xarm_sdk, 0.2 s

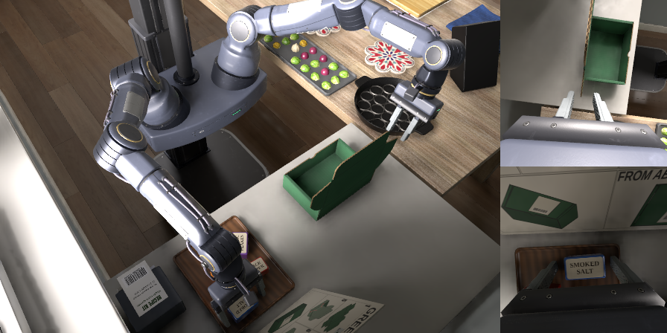R 706 -307 26, 30 2 -95, 5 -100 0, 101. L 635 258 200, 2 -32 -95, -100 -5 -1, 35. Base. Camera 957 -467 1034, -46 34 -82, 61 79 -1
right.set_servo_cartesian([706.0, -307.0, 26.2, -179.9, -17.6, 2.8])
right.set_gripper_position(782)
left.set_servo_cartesian([635.4, 258.2, 200.1, -179.5, -18.7, -87.5])
left.set_gripper_position(274)
base.move(0.0, 0.0, 0.0)

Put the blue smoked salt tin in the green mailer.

right.set_servo_cartesian([705.6, -306.8, 26.2, -179.9, -17.6, 2.8])
right.set_gripper_position(472)
